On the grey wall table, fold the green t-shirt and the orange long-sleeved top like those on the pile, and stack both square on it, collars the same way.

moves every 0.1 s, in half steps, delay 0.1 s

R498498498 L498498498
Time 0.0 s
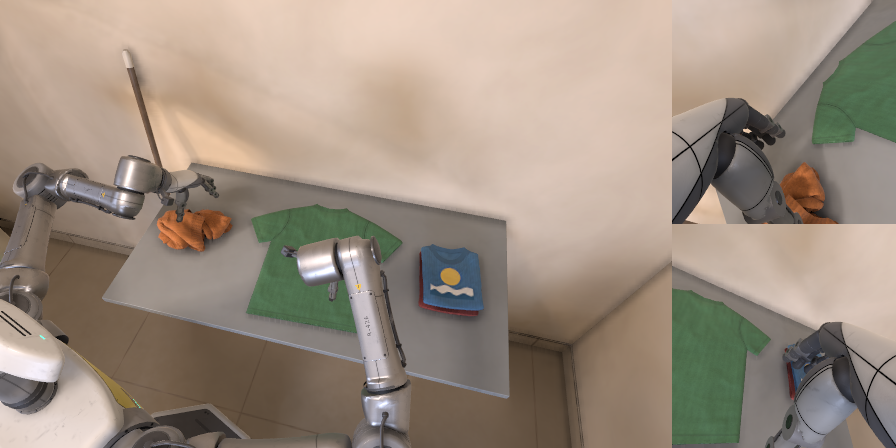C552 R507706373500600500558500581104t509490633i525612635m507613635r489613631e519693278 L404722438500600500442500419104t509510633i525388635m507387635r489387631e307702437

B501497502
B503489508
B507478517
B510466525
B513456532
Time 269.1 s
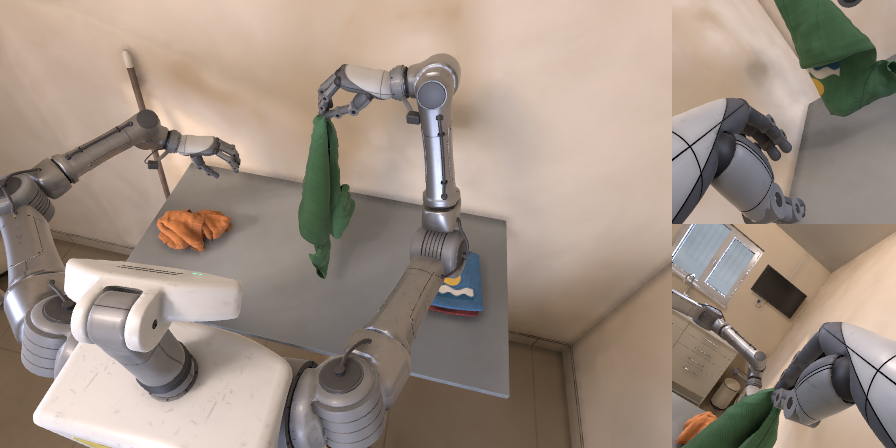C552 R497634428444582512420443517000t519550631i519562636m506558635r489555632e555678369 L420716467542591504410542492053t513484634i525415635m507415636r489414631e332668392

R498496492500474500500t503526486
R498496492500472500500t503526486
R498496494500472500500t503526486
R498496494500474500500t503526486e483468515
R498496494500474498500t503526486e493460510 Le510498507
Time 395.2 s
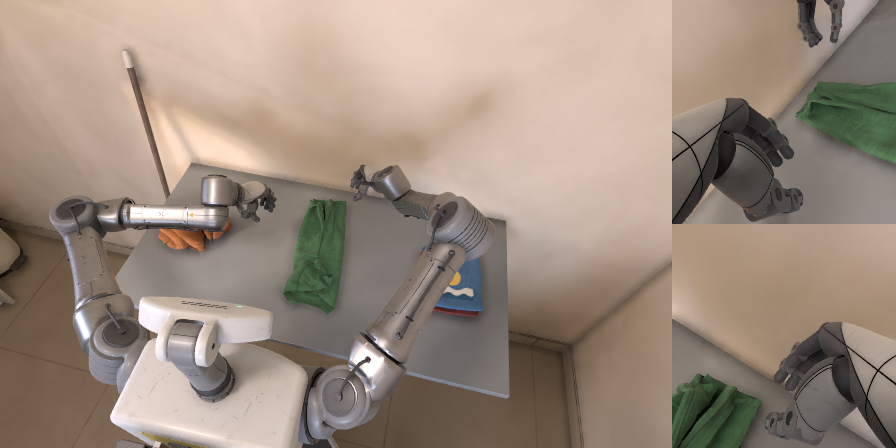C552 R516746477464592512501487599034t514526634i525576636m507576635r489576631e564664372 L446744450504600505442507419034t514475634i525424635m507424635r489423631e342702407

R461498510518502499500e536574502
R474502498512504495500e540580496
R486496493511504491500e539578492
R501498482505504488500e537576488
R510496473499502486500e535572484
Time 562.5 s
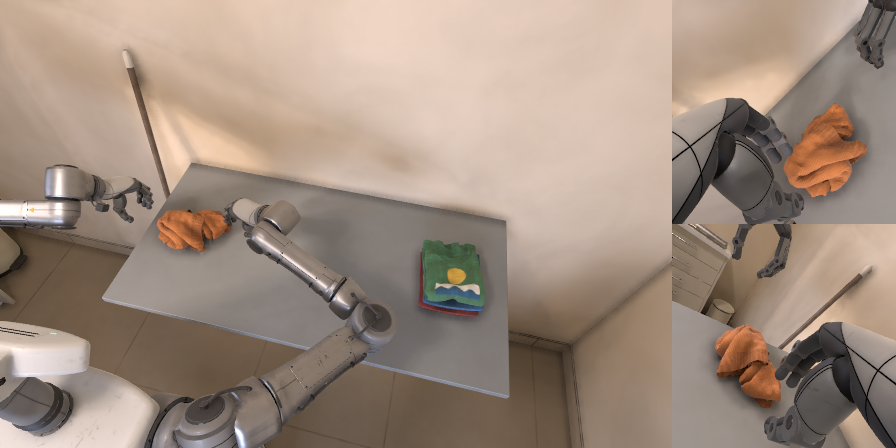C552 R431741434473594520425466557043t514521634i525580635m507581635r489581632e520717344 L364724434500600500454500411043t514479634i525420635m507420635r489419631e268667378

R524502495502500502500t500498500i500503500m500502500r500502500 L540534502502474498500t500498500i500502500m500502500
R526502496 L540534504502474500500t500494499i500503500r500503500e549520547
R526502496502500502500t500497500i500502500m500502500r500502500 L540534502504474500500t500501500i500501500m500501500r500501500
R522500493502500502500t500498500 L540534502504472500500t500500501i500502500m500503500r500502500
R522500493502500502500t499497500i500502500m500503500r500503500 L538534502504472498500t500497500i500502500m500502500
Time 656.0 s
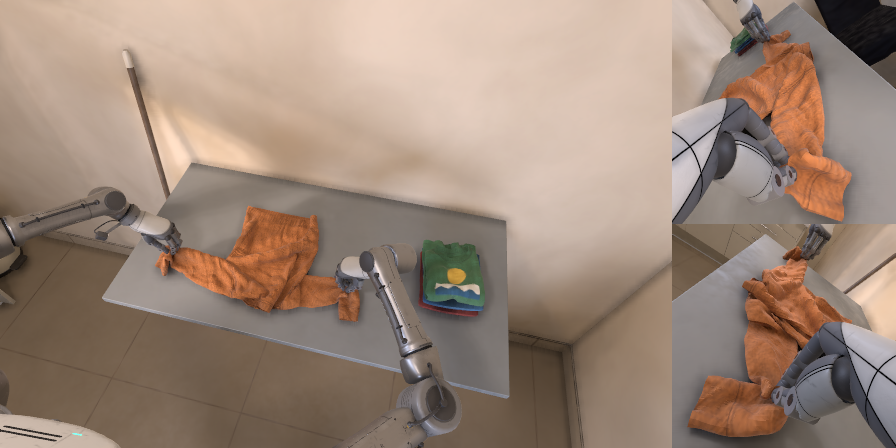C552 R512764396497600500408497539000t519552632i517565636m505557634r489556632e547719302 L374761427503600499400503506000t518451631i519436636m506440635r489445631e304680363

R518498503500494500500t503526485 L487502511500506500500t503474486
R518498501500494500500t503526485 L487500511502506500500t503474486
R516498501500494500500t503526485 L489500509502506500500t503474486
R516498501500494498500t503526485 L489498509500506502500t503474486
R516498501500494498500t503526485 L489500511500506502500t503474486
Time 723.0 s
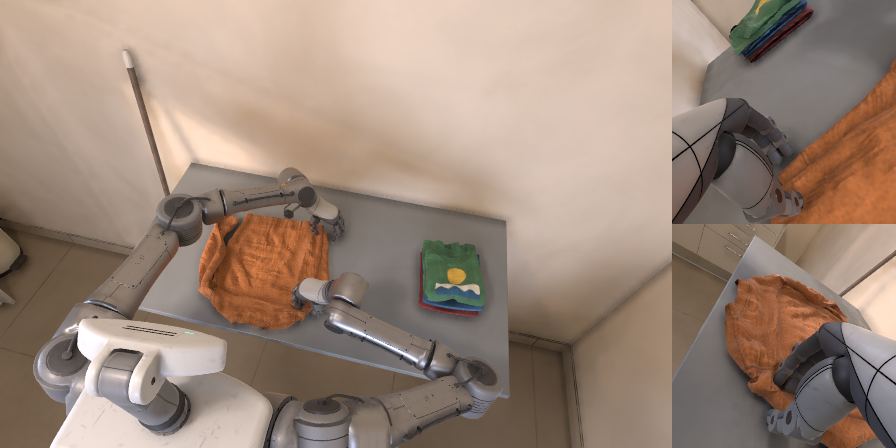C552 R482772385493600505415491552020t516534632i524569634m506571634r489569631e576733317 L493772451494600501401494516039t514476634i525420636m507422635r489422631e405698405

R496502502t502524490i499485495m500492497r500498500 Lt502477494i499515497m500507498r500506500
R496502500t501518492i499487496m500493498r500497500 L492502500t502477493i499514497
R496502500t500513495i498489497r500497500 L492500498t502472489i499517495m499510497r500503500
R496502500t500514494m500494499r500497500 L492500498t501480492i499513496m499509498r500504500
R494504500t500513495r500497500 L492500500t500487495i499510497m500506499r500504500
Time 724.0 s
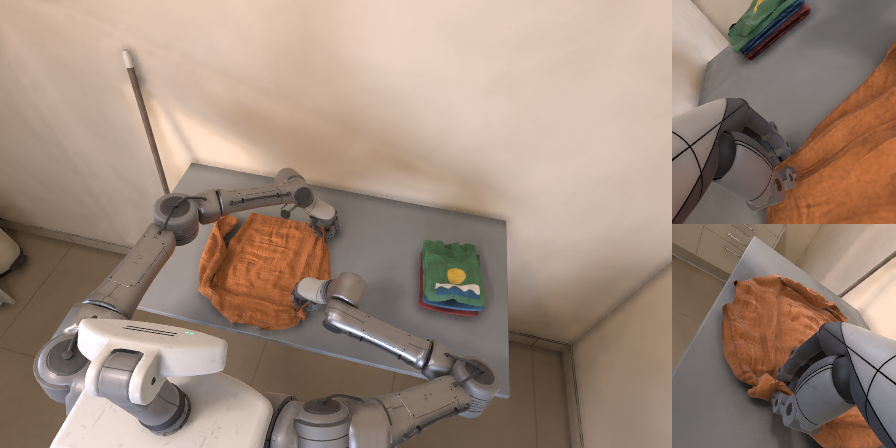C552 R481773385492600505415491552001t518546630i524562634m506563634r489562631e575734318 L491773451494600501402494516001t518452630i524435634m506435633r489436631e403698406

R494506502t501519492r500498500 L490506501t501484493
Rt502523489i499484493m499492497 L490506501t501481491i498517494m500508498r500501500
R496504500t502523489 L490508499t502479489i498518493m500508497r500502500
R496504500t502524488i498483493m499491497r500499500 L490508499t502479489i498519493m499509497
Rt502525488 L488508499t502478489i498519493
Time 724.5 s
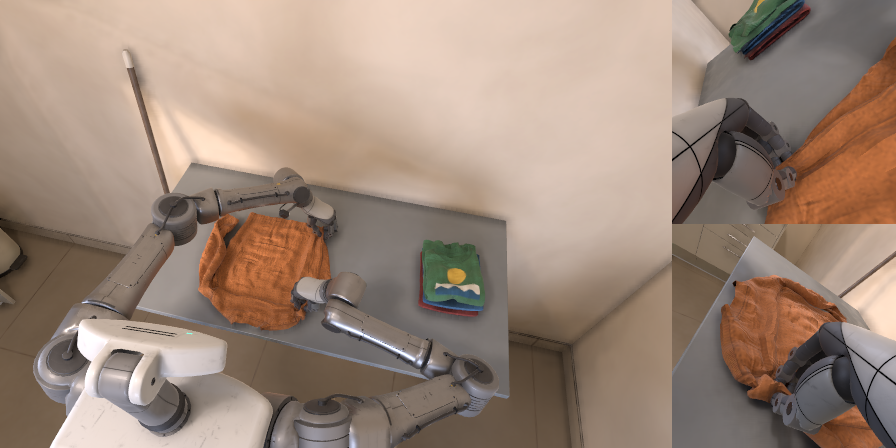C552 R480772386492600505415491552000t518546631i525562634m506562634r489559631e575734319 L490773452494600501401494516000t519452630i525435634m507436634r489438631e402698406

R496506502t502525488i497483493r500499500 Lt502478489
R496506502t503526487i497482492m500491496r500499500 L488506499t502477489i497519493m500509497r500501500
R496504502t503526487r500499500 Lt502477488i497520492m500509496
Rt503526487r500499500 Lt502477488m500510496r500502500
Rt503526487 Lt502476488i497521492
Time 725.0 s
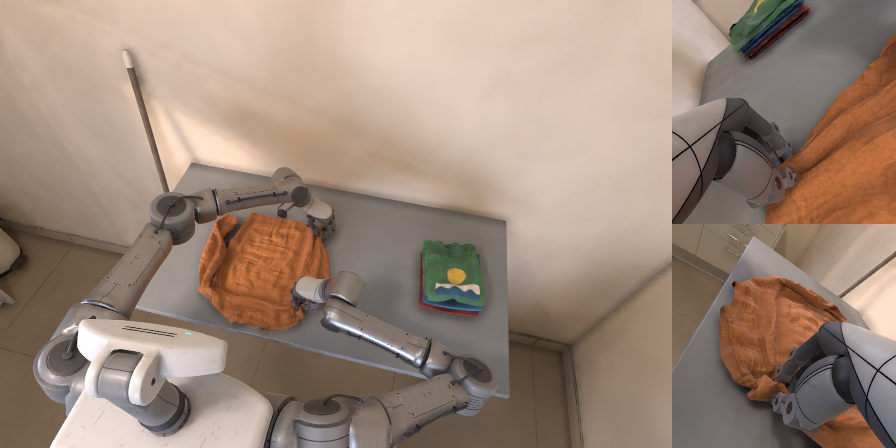C552 R479772386492600505415491552000t518546631i525562634m505561634r489558631e574734319 L489773452494600501401494516000t518452630i525435635m506436635r489440631e401698407

R498506498t503526487 Lt502476488
Rt503526487 Lt502476488
Rt503526487 Lt502475488i495520492m500511496r500501500
Rt503526487 Lt502475487
Rt503526487 Lt503474487r500501500
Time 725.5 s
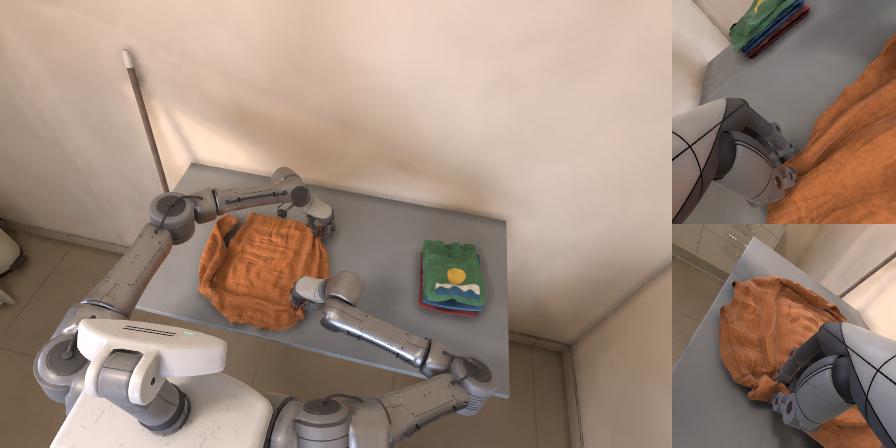C552 R479772386492600505415491551000t518546631i524562634m505561634r489558631e574734319 L489773452494600501401494516000t518453631i526437635m506437635r489442631e401698407

Rt503526487 Lt503474487i495521491m500511495r500501500
Rt503526487 Lt503474487r500501500
Rt503526487 Lt503474486r500501500
Rt503526487 Lt503474486
Rt503526487 Lt503474486i499522491
Rt503526487 Lt503474486
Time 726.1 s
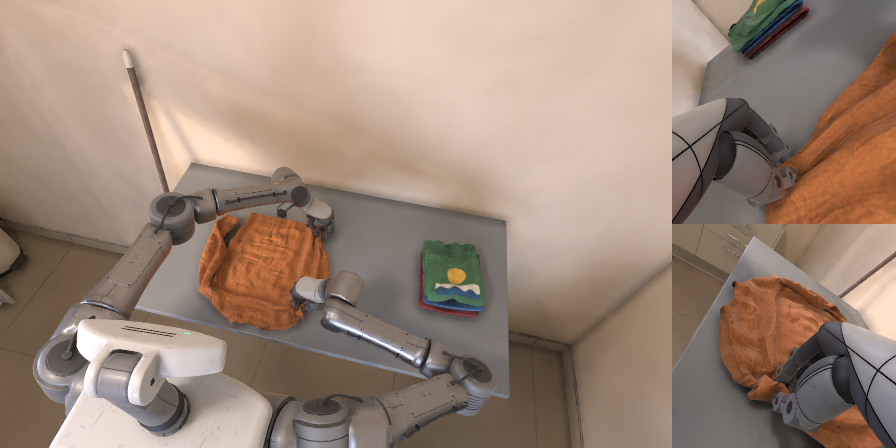C552 R479772386492600505415491551000t518546631i524562634m505561634r489558631e574734319 L488772452494600501402494516000t518452631i522436635m507438635r489443631e401698406

Rt503526487 Lt503474486
Rt503526487 Lt503474486m499511495
Rt503526487 Lt503473486
Rt503526486i497481492 Lt503473486
Rt503526486 Lt503473486r500501500
Rt503526487 Lt503473486
Rt503526487 Lt503473486
Rt503526487m500491497 Lt503473486
Rt503527487r500499500 Lt503473486
Rt503527487 Lt503473486
R498506500t503527486i499480492 Lt503473486
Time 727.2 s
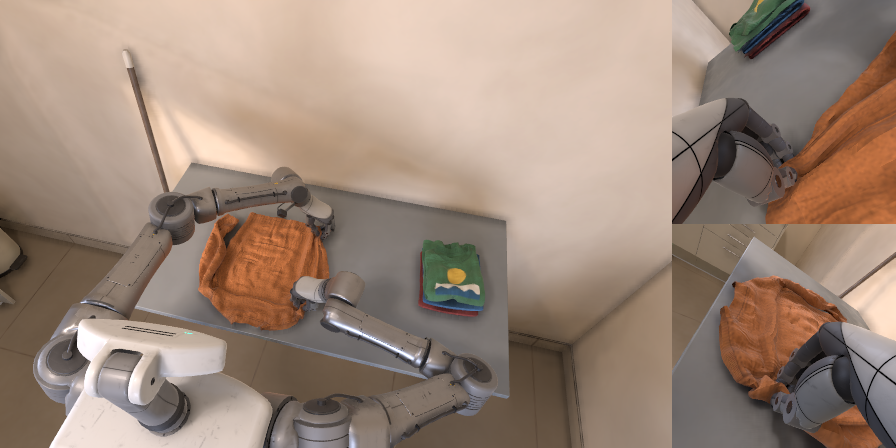C552 R479772386492600505415491551000t518546632i523562635m505560634r489557631e574734319 L489772452494600501401494516000t518452631i525437635m507438635r489444631e401698407

R498502500498500498500t503527486r500499500 L494504496500500500500t503473486
R494492500496498496500t503528486m500491496 L492498498500502494500t503473486
R490484499494494492500t503528486r500499500 L490490499499502490500t503473486
R488476499494494492500t503528486i496479491m501490496r500499500 L488482499499502488500t503473486i496522491
R490474499496494492500t503528486 L488478499499500488500t503473486
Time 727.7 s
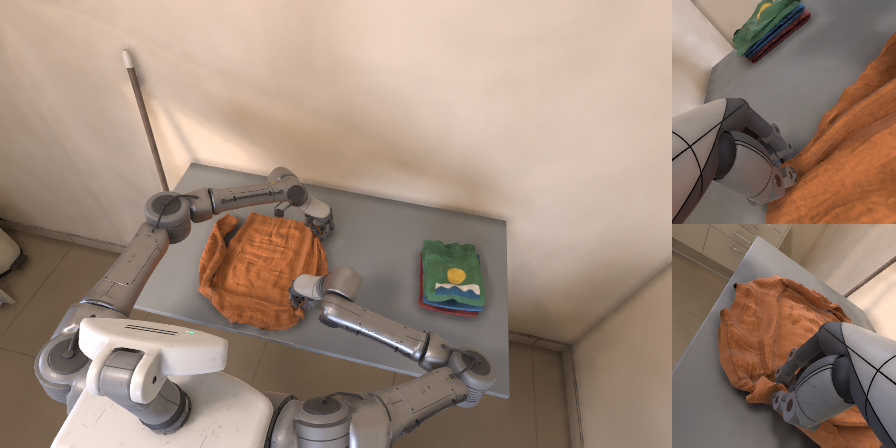C552 R478770386496600502413496549000t518547632i523562635m506559635r489556631e574731324 L487771453499600500401499517000t518452632i526437636m507438635r489444631e396698407

R490474499496494492500t503528486r500499500 L490476497499502488500t503473486m499512495
R488476501494494492500t503529485 L490480499497502488500t503473486r500501500
R484480503495494490500t503529485i503477491 L488486499497502488500t503472485
R480484505495494490500t503529484i503477490r500499500 L482490501497500488500t503472485i495522490
R478486505495494490500t503529484 L482488503499500488500t503472485
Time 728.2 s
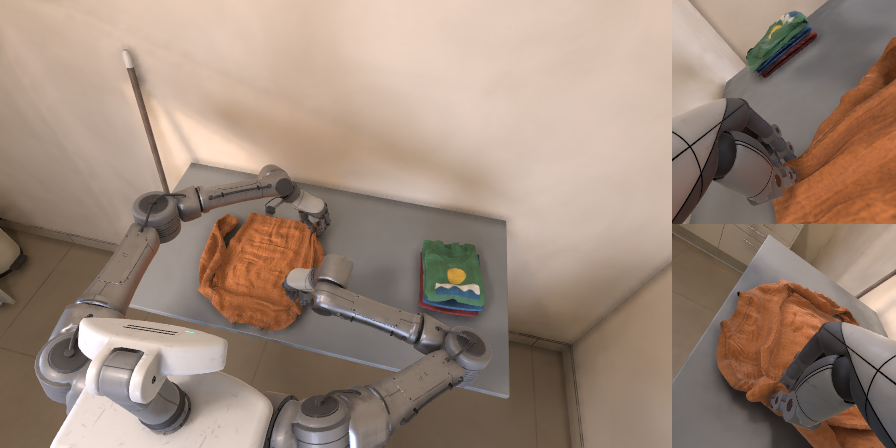C552 R476765387503600498411504545000t518546632i518562636m506557635r489555631e572726332 L486767453509600499402509518000t518452632i526438636m506438636r489445631e391699408

R478484505495494488500t503530484m499491495 L482488501499502490500t503472485
R478484503495494488500t503530484 L484488501499502490500t503472485
R480484503495494490500t503530484 L484488501497500488500t503472485
R480486503495494490500t503530484 L482488503497500488500t503472485
R480486505497494488500t503530484m501492496 L482490501497502488500t503472485
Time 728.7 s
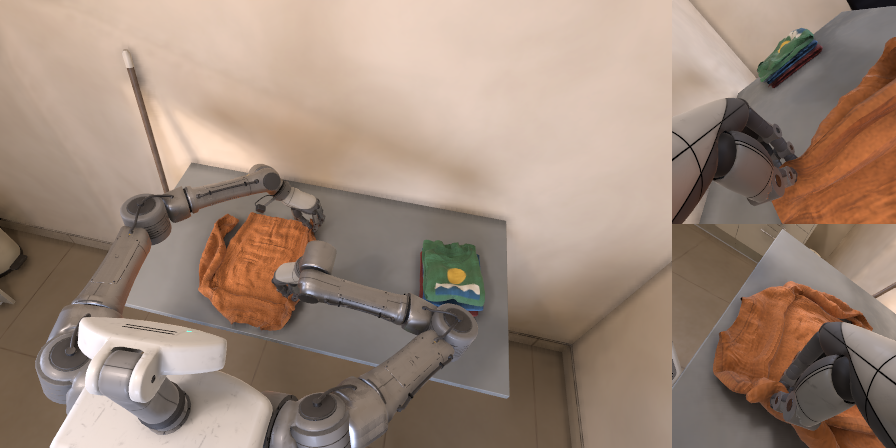C552 R471761388515599493409516539000t518546632i518562636m505556634r489554631e564721345 L482764454520598496404521518000t518452632i527438636m506438636r489445631e382702408

R478486505497494488500t503530484 L484488501499502488500t503472485
R478488505495496488500t503530484 L484492501499500488500t503472485
R476496505495496488500t503530484 L482498501497500488500t503472485
R474502504495494486500t503530484 L480502503497500488500t503472485e486522495
R474504504495494484500t503530484 L478504505497500486500t503472485e486524495
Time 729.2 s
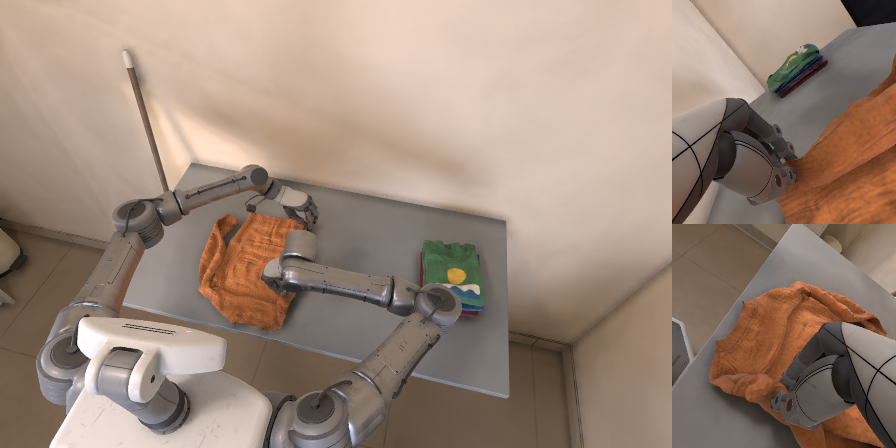C552 R466759390525596490410527534000t518546632i518562636m506557634r489554631e558717354 L478763454530595494407530518000t518452632i527438636m506438636r489445631e377706408

R472504504495494484500t503530484 L480502503497500486500t503472485
R472502504495494486500t503530484 L480504501497502486500t503472485
R474502504495494486500t503530484 L480502501497500486500t503472485
R476504505495494484500t503530484 L480502503497500486500t503472485
R476506505495494484500t503530484 L482504503497500486500t503472485
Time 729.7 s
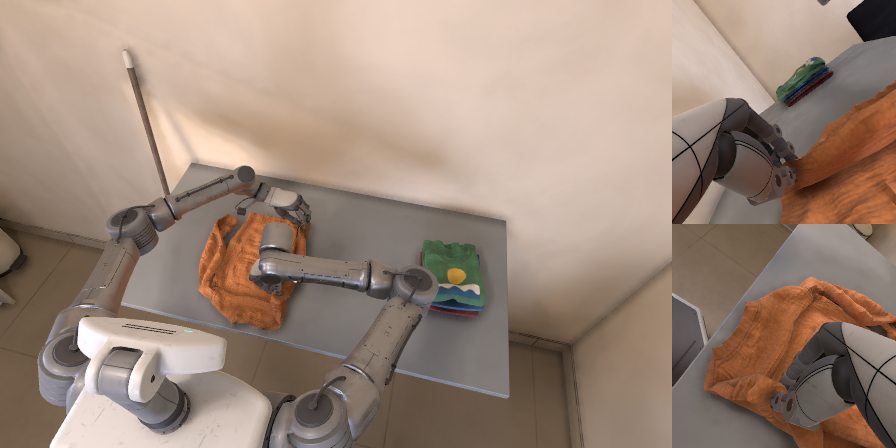C552 R459760391541590487414543526000t518546632i518562636m506557634r489554631e543713366 L473764456543590492412544517000t518452632i527438636m506438636r489445631e370713406

R480510503497494486500t503530484 L484506503499500488500t503472485
R484514501497496488500t503530484 L486510501499500490500t503472485
R484514501497496488500t503530484 L488510499498500492500t503472485
R486514501497496488500t503530484 L490512499498500492500t503472485
R484514503499496488500t503530484 L490510499498500492500t503472485
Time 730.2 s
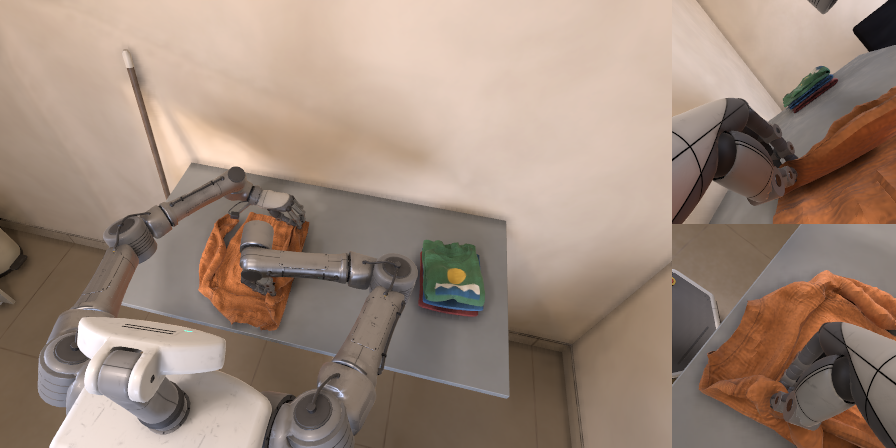C552 R455763392551585486418553521000t518546632i518562636m506557634r489554631e535712371 L470766457551586490416552517000t518452632i527438636m506438636r489445631e368719404

R484516503499496488500t503530484 L488510499497500490500t503472485
R486516501497498488500t503530484 L488508501497500490500t503472485
R488512499497498490500t503530484 L490508499498500492500t503472485
Rt503530484 Lt503472485
Rt503530484 L500498498t503472485
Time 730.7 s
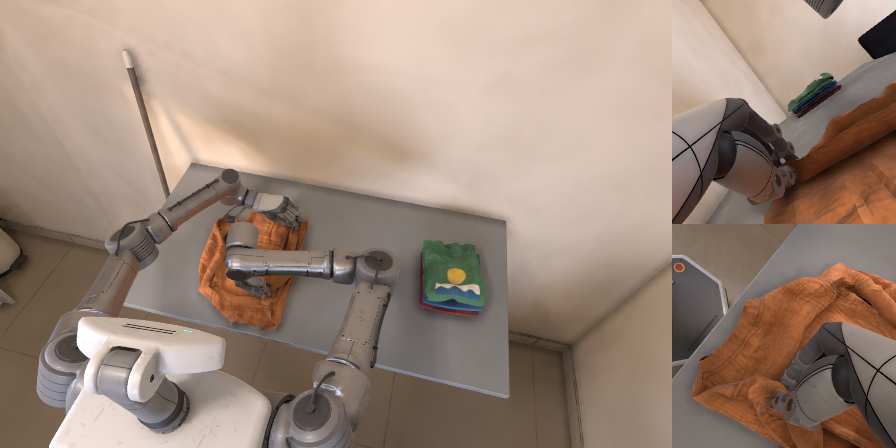C552 R452767393560578485424562518000t518546632i518562636m506557634r489554631e526711375 L467769458557581489420559516000t518452632i527438636m506438636r489445631e368724403

Rt503530484 Lt503472485
Rt503530484 Lt503472485
Rt503530484 Lt503472485
Rt503530484 Lt503472485
R502498498t503530484 L502498496t503472485
Rt503530484 Lt503472485
Rt503530484 Lt503472485
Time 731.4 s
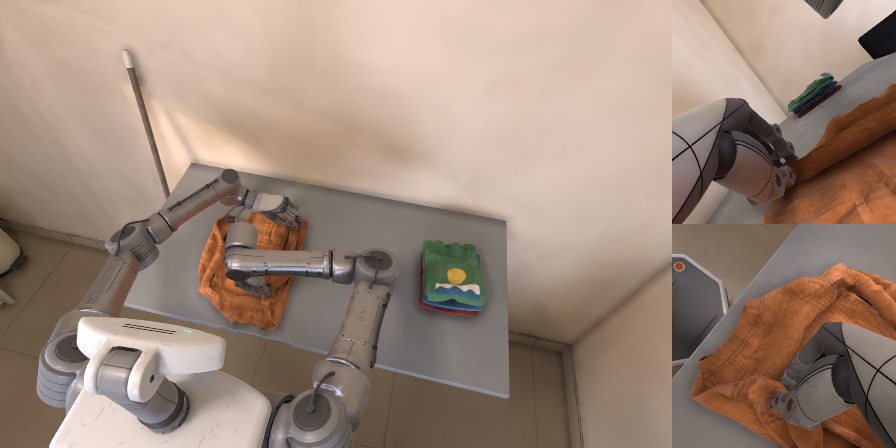C552 R452767393560578485424562518000t518546632i518562636m506557634r489554631e525711375 L467769458557581489420559516000t518452632i527438636m506438636r489445631e368724403

Rt503530484 Lt503472485
Rt503530484 Lt503472485
Rt503530484 Lt503472485
Rt503530484 L502496498t503472485
Rt503530484 Lt503472485
Rt503530484 Lt503472485
Rt503530484 L500498496t503472485
Rt503530485 Lt503472485
R498500498502500508500t502522490i503481493m500495497r500502500 Lt503472485
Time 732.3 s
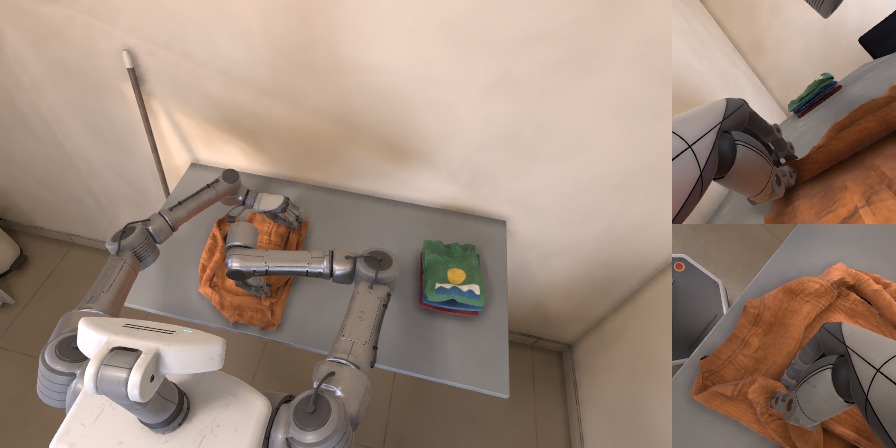C552 R452767393560578485424562518000t518546632i518562636m506557634r489554631e526711375 L468769458557581489420559516000t518452632i527438636m506438636r489445631e368724403

R496502498505500514500t500506498i505490497m500501500r500505500 Lt503472485
R496502498505500518500t499493502i506500500m501506501r500508500 Lt503472485
R496502498505500518500i503499499m501504501 Lt503472485
R496504500505500518500t498489502i502503500m501507501r500507500 Lt503472485
R494504500505500518500t499495501i501501500m500502500r500502500 Lt503472485
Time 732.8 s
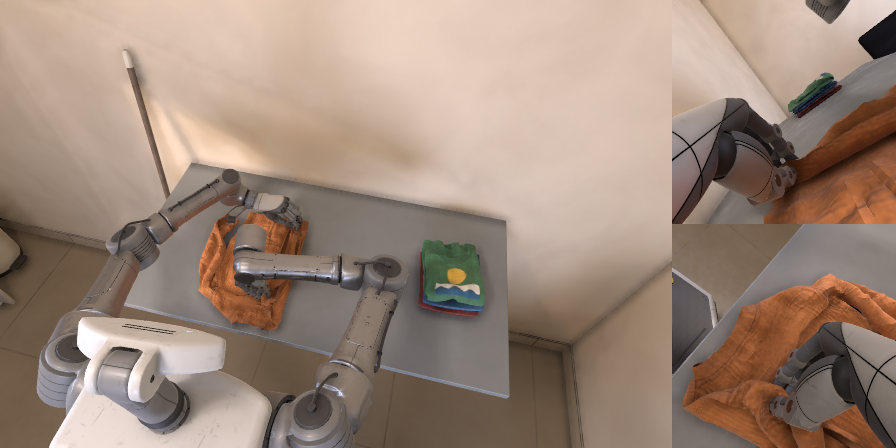C552 R451768394549586488416551520005t517540634i525561635m507562635r489562631e530715372 L468769458557581489420559516000t518452632i527438636m506438636r489445631e368724403

R494502500505500520500t499496500i500504500m500504500r500504500 Lt503472485
R496502500505500520500t500501500i499501500m499500500r500501500 Lt503472485
R496502498505500518500t500498500i500504500m500504500r500504500 Lt503472485
R494500498505500518500t500500499i500501500m500501500r500501500 Lt503472485
R494498500505500518500t499496500i500504500m500504500r500504500 Lt503472485
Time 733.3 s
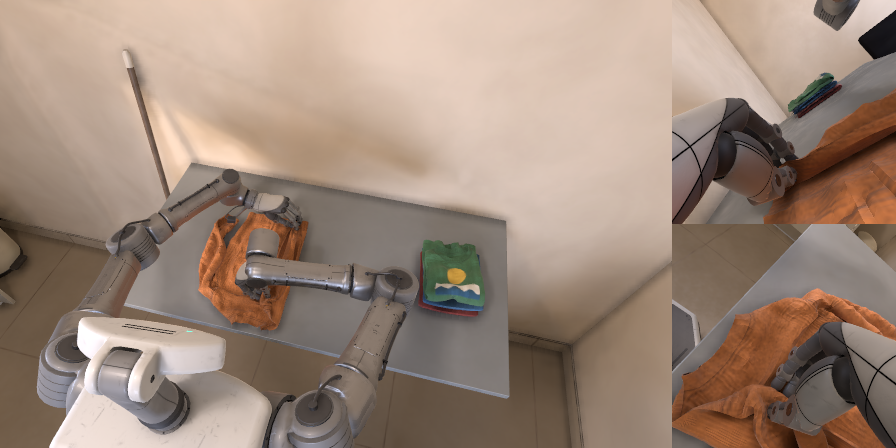C552 R448769394533594492409534522015t516535635i525566635m506566636r489566631e537720367 L468769458557581489420559516000t518452632i527438636m506438636r489445631e368724403

R494498500505500518500t500499500i500501500m500500499r500501500 Lt503472485
R494498500505500518500t499496500i500504500m500503500r500504500 Lt503472485
R494500500505500518500t500499500i500501500m500501500r500501500 Lt503472485
R494500500503500518500t499496500i500504500m500504500r500504500 Lt503472485
R494498498503500518500t500499500i500501500m500501500r500501500 Lt503472485
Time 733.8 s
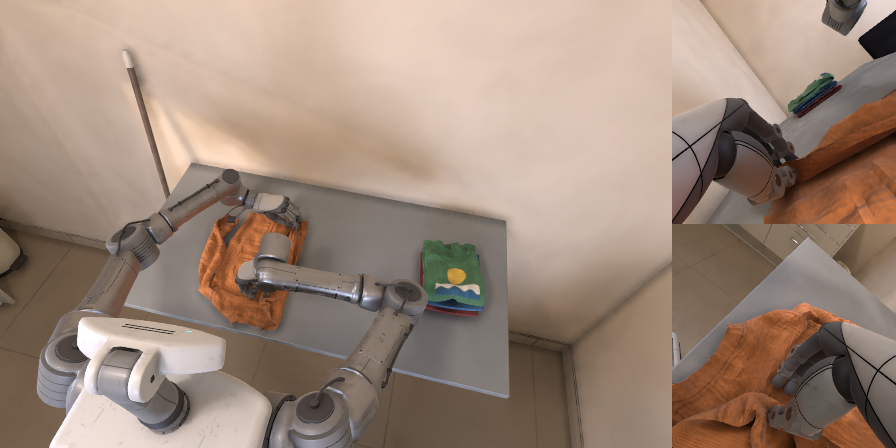C552 R446770395517598496404518523021t515532634i525569635m507569635r489570631e542726362 L468769458557581489420559516000t518452632i527438636m506438636r489445631e368724403

R496496498505500518500t499496500i500504500m500504500r500504500 Lt503472485
R498496498505500518500t500499500i500501500m500501500r500501500 Lt503472485
R500496500505500520500t499496500i500504500m500504500r500504500 Lt503472485
R498496498505500520500t500499500i500501500m500501500r500501500 Lt503472485
R498498498505500518500t499496500i500504500m500504500r500504500 Lt503472485
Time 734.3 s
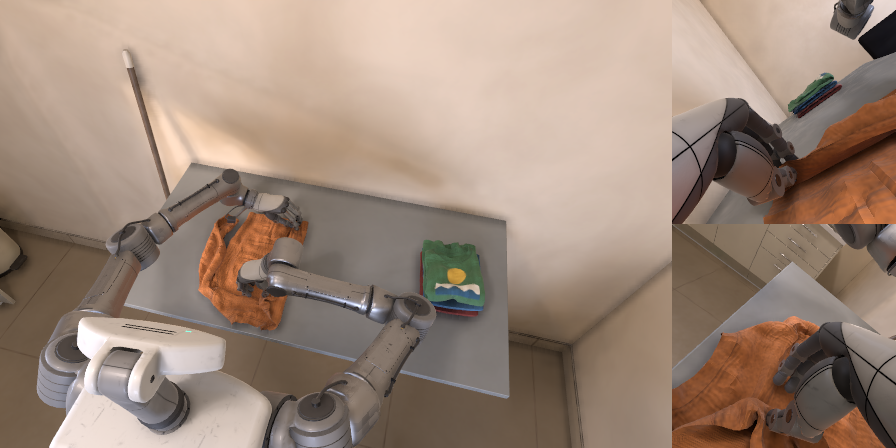C552 R444769395500600499403500523029t515528634i525573635m507573635r489574631e547732356 L468769458557581489420559516000t518452632i527438636m506438636r489445631e368724403

R498494498505500516500t499494500i500506500m500506500r500506500 Lt503472485
R500482500503500510500t499493500i500507500m500507500r500507500 Lt503472485
R504472500m500505500 Lt503472485
R504464500 Lt503472485
R504464500 Lt503472485
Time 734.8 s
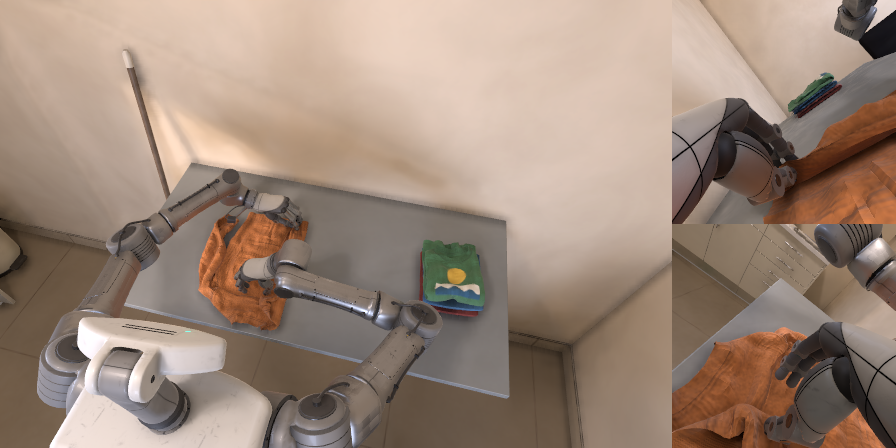C552 R444765396490600502403490523044t514521634i525581636m507581635r489582631e550734352 L468769458557581489420558516000t518452632i527438636m506438636r489445631e369724403

R502464500 Lt503472485
R504466500 Lt503472485
R514476505500502500500 Lt503472485
R523484509500504500500 Lt503472485
R527488512 Lt503472485
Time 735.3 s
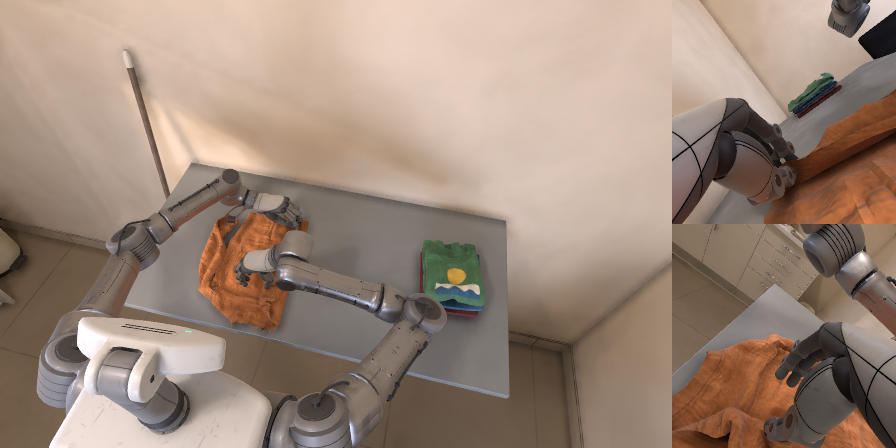C552 R446757397490600502403490524044t514520634i525581636m507581635r489582631e552729354 L468769458557581489420559516000t518452632i527438636m506438636r489445631e369724403

R527488510500504500500t500501500i500499500m500499500r500499500 Lt503472485
R527490510 Lt503472485
R527490510498504498500 Lt503472485
R527488512 Lt503472485
R525488511500504500500r500499500 Lt503472485
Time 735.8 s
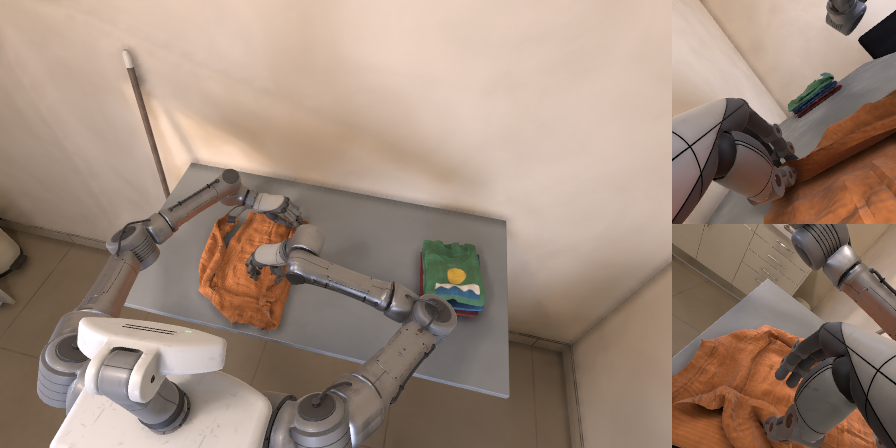C552 R454755400491600502404491527043t514521634i525580635m507580635r489581631e556726351 L468769458557581489420558516000t518452632i527438636m506438636r489445631e368724403

R525490510 Lt503472485
R527490510500504498500i500499500m500499500 Lt503472485
R527488510 Lt503472485
R527488510500504498500t500501500 Lt503472485
R527490510 Lt503472485
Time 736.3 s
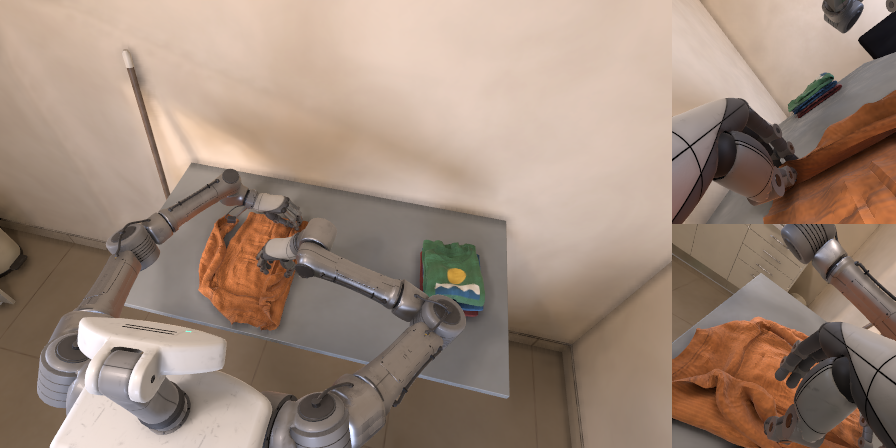C552 R461752403492600502405492530042t514521634i525579635m507579635r489580631e560722349 L468769458557581489420558516000t518452632i527438636m506438636r489445631e368724403

R523490509500502500500 Lt503472485
R516492507500502500500 Lt503472485
Lt503472485
Lt503472485
Lt503472485
Lt503472485
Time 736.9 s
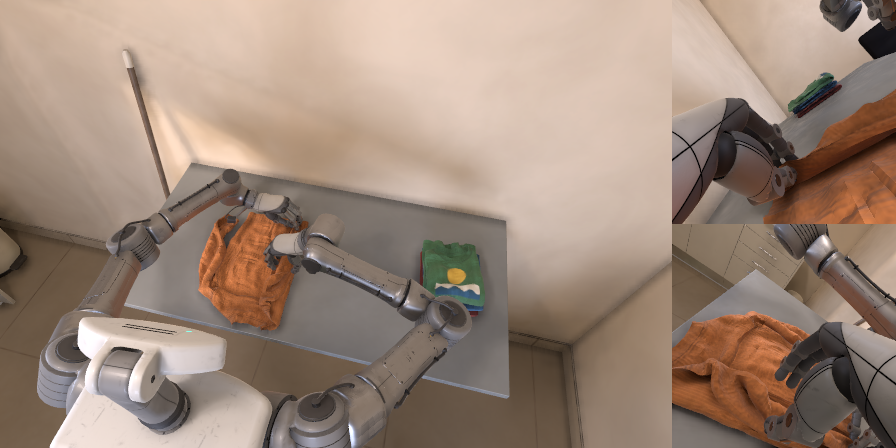C552 R465751406492600502405492531041t514522634i525579635m507579635r489580631e562720348 L468769458557581489420558516000t518452632i527438636m506438636r489445631e368724403

Lt503472485
R498498496 Lt503472485
Lt503472485
Lt503472485
Lt503472485
Lt503472485
Lt503472485
R500502502500500502500t500501500i500499500m500499500r500498500 Lt503472485
R500510508502498504500 Lt503472485
R501516512502498506500t500502500m500500501r500498500 Lt503472485
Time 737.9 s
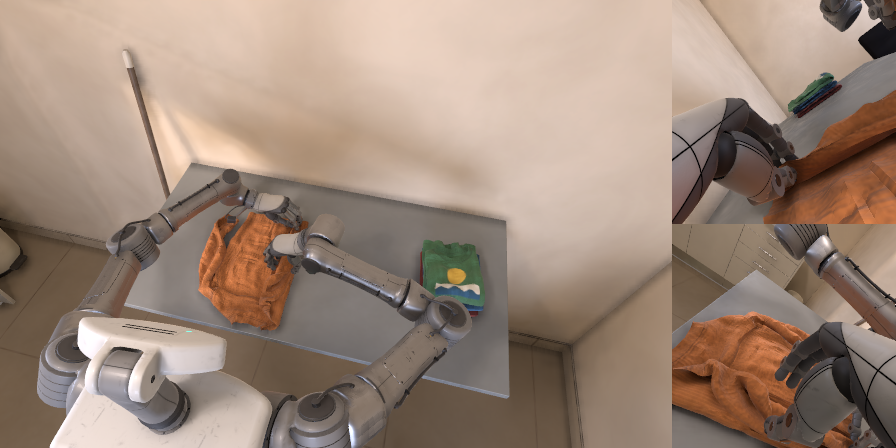C552 R465751406491600502405491531040t514522634i525579635m507579635r489579631e562721347 L468769458557581489420558516000t518452632i527438636m506438636r489445631e368724403

R503518514502498506500t501506499i500497500m500499500 Lt503472485
R503516514504498506500t500502500i500498500r500499500 Lt503472485
R503516514504498506500t500503499m500498499r500498500 Lt503472485
R503518512504498506500t500507498i500496499m500497499r500498500 Lt503472485
R503518512504498508500t500501500i500498500m500497500r500498500 Lt503472485
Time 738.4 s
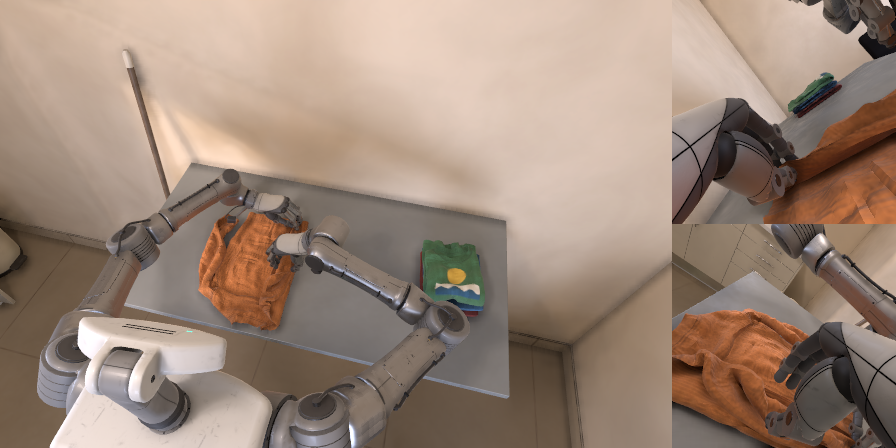C552 R465755410486599504405485529035t515526634i525576635m507578635r489577631e562725346 L468769458557581489420558516000t518452632i527438636m506438636r489445631e368724403

R503518512502498508500t500501500m500500501r500498500 Lt503472485
R501516514502498506500t500508499i499495499m500498500 Lt503472485
R501516514502498506500t500500501i500498500m500498500r500498500 Lt503472485
R501516514504498506500t500502500i500498500 Lt503472485
R501518510504498506500t500506498i500495499m500496499 Lt503472485
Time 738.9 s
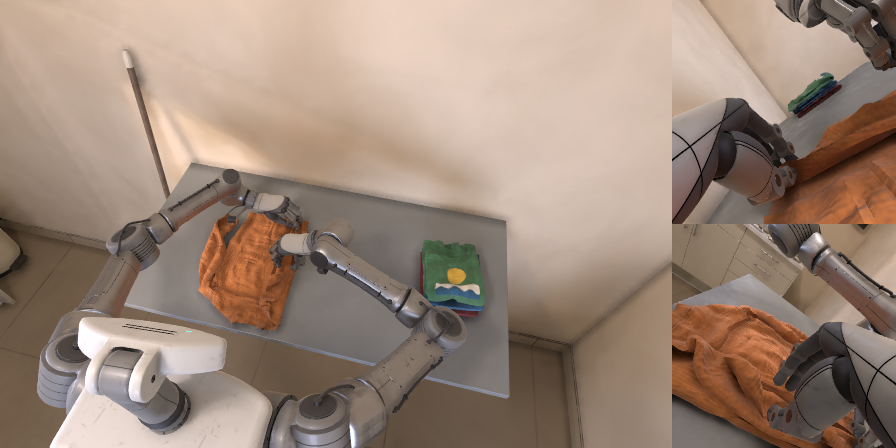C552 R466760414479598505406479527023t516533633i524571635m507574635r489574631e561729345 L468769458557581489420558516000t518452632i527438636m506438636r489445631e368724403

R502520506502500506500t500497500i500501500m500499500 Lt503472485
R500520502502500504500 Lt503472485
R500518502502500504500 Lt503472485
R500518502502500504500 Lt503472485
R500518502502500504500 Lt503472485
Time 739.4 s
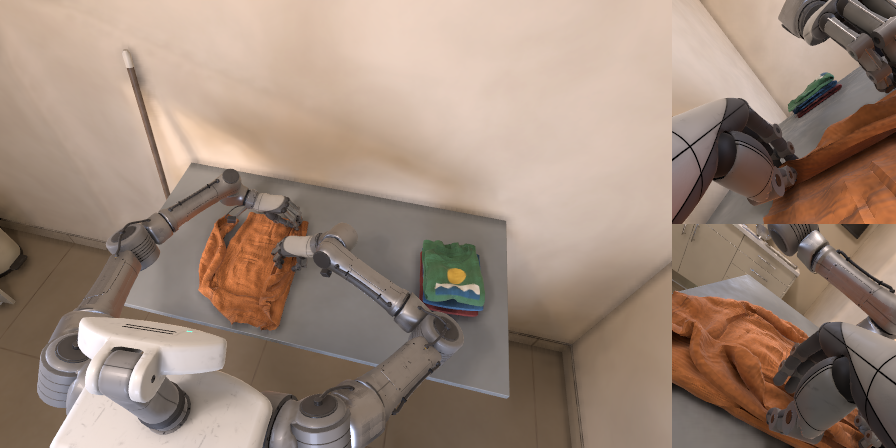C552 R466766416474596506407474526027t515529634i525572635m507573635r489573631e560733343 L468769458557581489420558516000t518452632i527438636m506438636r489445631e368724403

R496514502502500504500i500501500r500498500 Lt503472485
Rt500507499i500497500m500498500r500495500 Lt503472485
R494502500t502519495i499490498m500495499 Lt503472485
R494500500500500502500t503530489i498483495m500491497r500496500 Lt503472485
R494500498t503530487i498482494m500490496r500497500 Lt503472485
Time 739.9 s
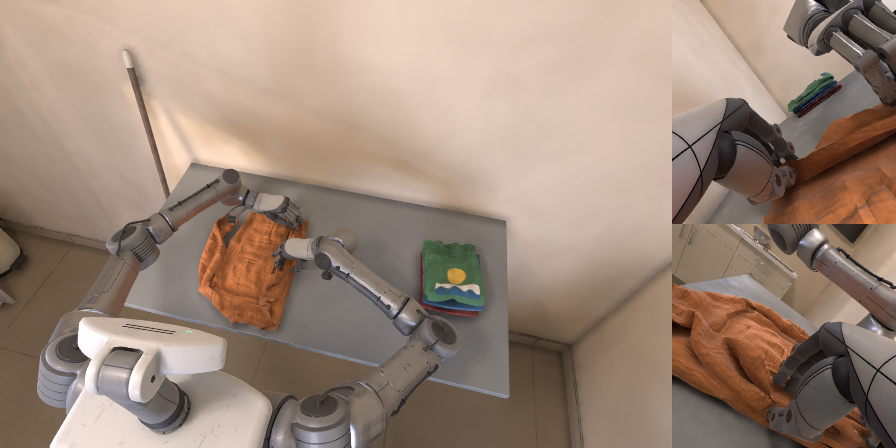C552 R465769417472596507408471525012t517540631i524566634m507569635r489569631e559736342 L468769458557581489420558516000t518452632i527438636m506438636r489445631e368724403

R496498498t501519491m500492497r500496500 Lt503472485
R496498498502500502500t501518492i499488496 Lt503472485
Rt501519491i499486495m499494499r500497500 Lt503472485
R498500498t501520491i499485495m499494499r500497500 Lt503472485
R498500498502500502500t501520490i498483494m499493498r500497500 Lt503472485
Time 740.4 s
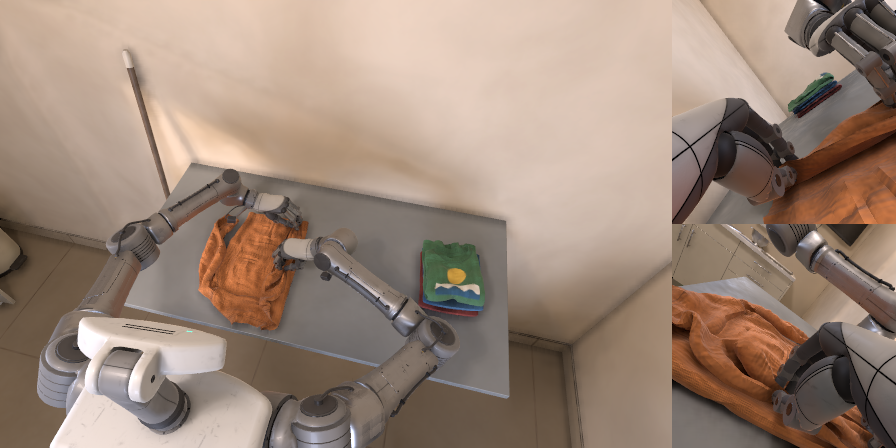C552 R464769417470595508408469525000t519548629i524564634m507563633r489565631e559737342 L468769458557581489420558516000t518452632i527438636m506438636r489445631e368724403

Rt502521490m500492498r500497500 Lt503472485
R498498498500500502500t502522489i497482493m500492497r500497500 Lt503472485m500512494
R498498498500500502500t502522489m500492497 Lt503472485
Rt502523489i498481493m500492497r500498500 Lt503472485
R498500498502500502500t502523488r500498500 Lt503472485
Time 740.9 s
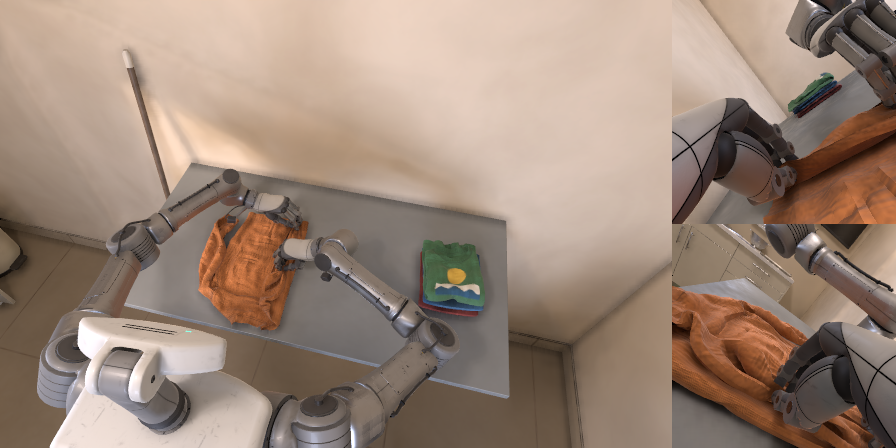C552 R464769417468595508409467525000t519548630i524564635m506561634r489560631e559737342 L468769458557581489420558516000t518452632i527438636m507438636r489445631e368724403

Rt502523488i498480492m500492497 Lt503472485
Rt502524488m500491497r500498500 Lt503472485
Rt502524488m500491496 Lt503472485
Rt502524488i495480492 Lt503472485
Rt502525487m499490495r500499500 Lt503472485
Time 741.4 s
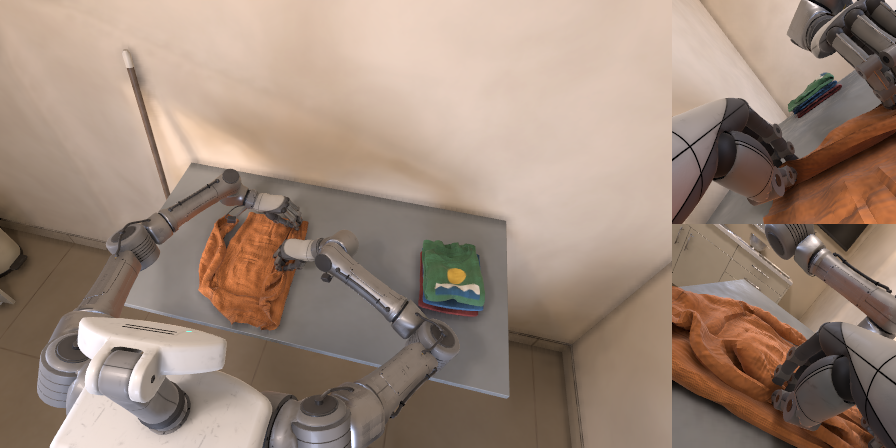C552 R464769417467594509409466525000t519549631i526563635m507561635r489557631e559738341 L468769458557581489420558516000t518452632i527438636m507438636r489445631e368724403

Rt502525487 Lt503472485
Rt502525487i497478491r500499500 Lt503472485
Rt502525487m500491496 Lt503472485
Rt502525487i499477490 Lt503472485
Rt502525487 Lt503472485
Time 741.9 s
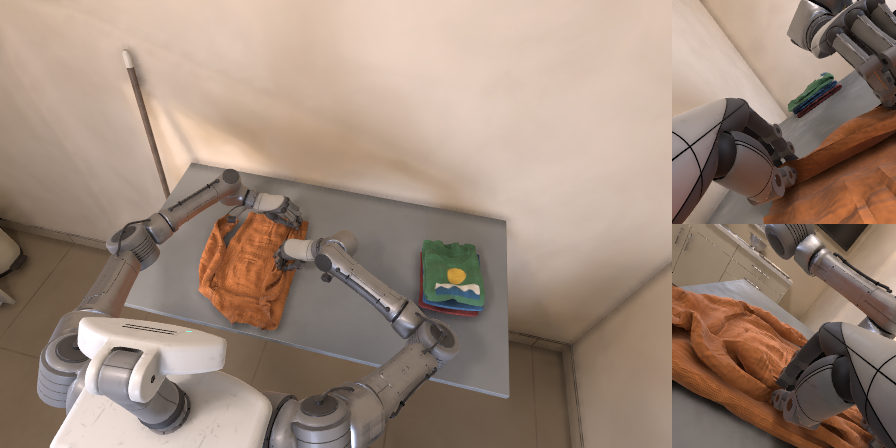C552 R464769417467594509409466525000t519549631i522564636m506559634r489556631e559738341 L468769458557581489420558516000t518452632i527438636m507438636r489445631e368724403

Rt503525487m500491496r500499500 Lt503472485
Rt503525486 Lt503472485
Rt503526487i494479491 Lt503472485
Rt503526487m499490495 Lt503472485
Rt503526487 Lt503472485
Rt503526486i492480491m499488495r500499500 Lt503472485
Rt503526486r500498500 Lt503472485
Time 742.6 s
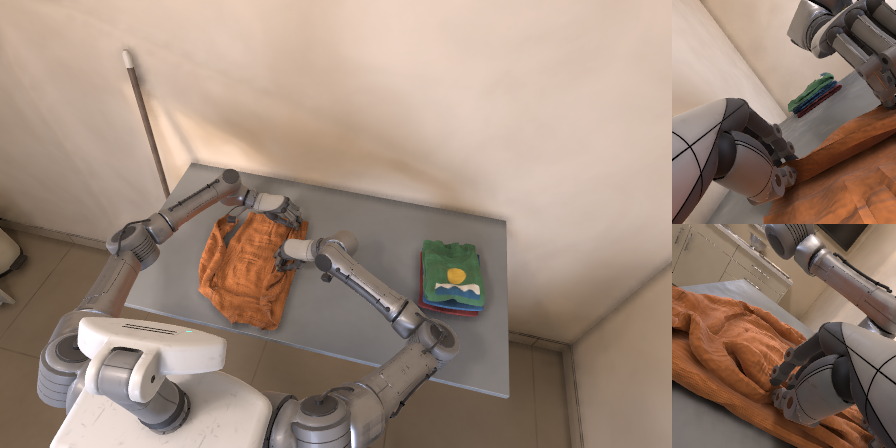C552 R464769417467594509409466525000t519550631i530561636m506560635r489555631e559738341 L468769458557581489420558516000t518452632i527438636m507438636r489445631e368724403

Rt503526486 Lt503472485
Rt503526486i493479491 Lt503472485
R498498498t503526486 Lt503472485
R496494498496500494500t503526486 Lt503472485
R492488500495500486500t503526485 Lt503472485
R490484501495500482500t503526485 Lt503472485
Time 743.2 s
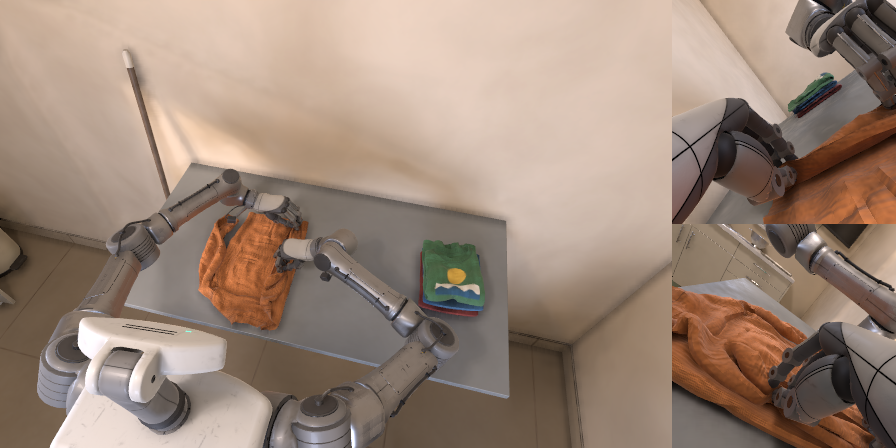C552 R463769417472596507408471525000t519551631i532558635m505559635r489554631e558736344 L468769458557581489420558516000t518452632i527438636m507438636r489445631e368724403

R492486500495500482500t503526485 Lt503472485
R492486500495500482500t503526485 Lt503472485
R492484500495500482500t503526485 Lt503472485
R488486501495500482500t503526485 Lt503472485
R484490501495500482500t503526485 Lt503472485
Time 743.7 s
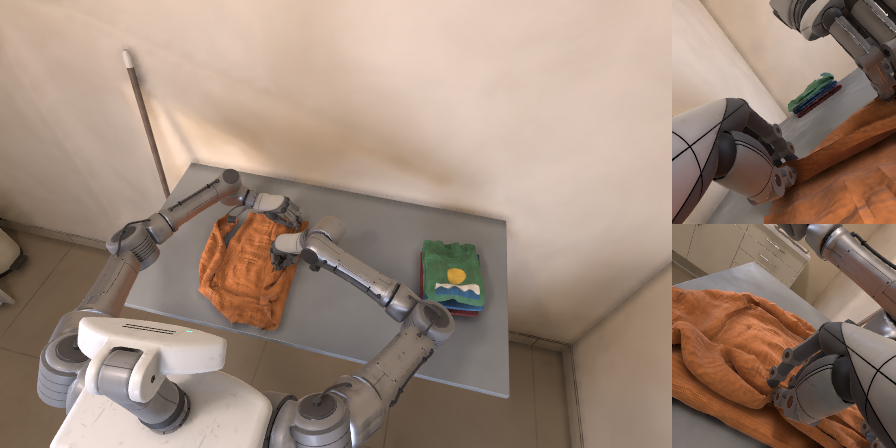C552 R462766417487599503405486526000t519551631i532558635m505559635r489554631e556730350 L468769458557581489420558516000t518452632i527438636m507438636r489445631e368724403

R482492501495500482500t503526485 Lt503472485
R482490501497500482500t503526485 Lt503472485
R482490501497500482500t503526485 Lt503472485
R482490501495500482500t503526485 Lt503472485
R482492501495500482500t503526485 Lt503472485
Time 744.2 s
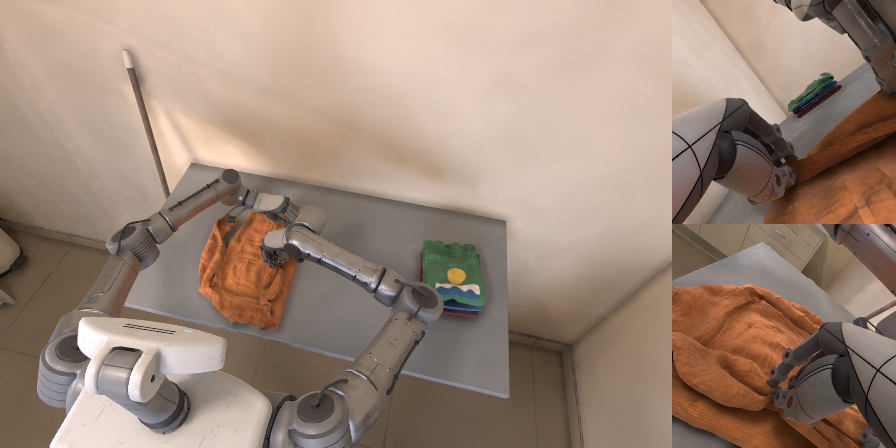C552 R458764418505600498404505527000t519551631i532558635m505559635r489554631e548722360 L468769458557581489420558516000t518452632i527438636m507438636r489445631e368724403

R482492503495500482500t503526485 Lt503472485
R482496503495500482500t503526485 Lt503472485
R482502501495500482500t503526485 Lt503472485
R482506501495500482500t503526485 Lt503472485
R480504501495500482500t503526485 Lt503472485
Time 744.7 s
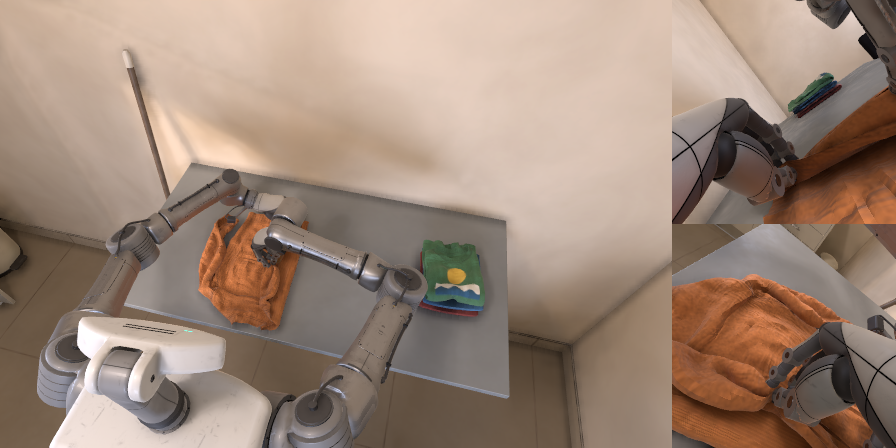C552 R454764419521597493406522526000t519551631i532558635m505559635r489554631e538716368 L468769458557581489420558516000t518452632i527438636m507438636r489445631e368724403

R482504501495500482500t503526485 Lt503472485
R482504501495500482500t503526485 Lt503472485
R482506501497498482500t503526485 Lt503472485
R482506501497500482500t503526485 Lt503472485
R484508501495500482500t503526485 Lt503472485
